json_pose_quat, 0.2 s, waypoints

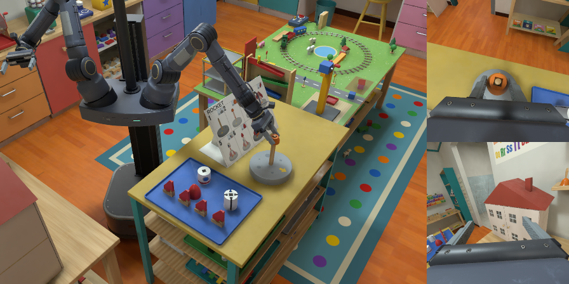R 185 -436 430, 98 18 -7, 18 -98 -10, 110. L 318 705 199, 28 60 -75, 91 -42 0, 48. Base. Camera 1674 497 1328, -76 -3 -65, -5 100 0
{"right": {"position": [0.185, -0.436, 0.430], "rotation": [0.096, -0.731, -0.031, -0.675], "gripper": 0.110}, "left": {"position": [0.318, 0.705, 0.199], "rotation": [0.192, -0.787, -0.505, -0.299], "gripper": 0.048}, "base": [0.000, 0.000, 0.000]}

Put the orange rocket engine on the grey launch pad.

{"left": {"position": [0.318, 0.704, 0.166], "rotation": [0.192, -0.786, -0.505, -0.300], "gripper": 0.038}}
